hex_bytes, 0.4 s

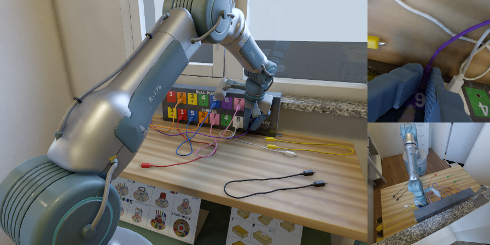R 231 417 897, 0 93 36, -92 -14 36, 10. Base. Camera 460, -1 40 91, 100 3 0

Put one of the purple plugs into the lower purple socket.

8058047F1800800800C49800800800
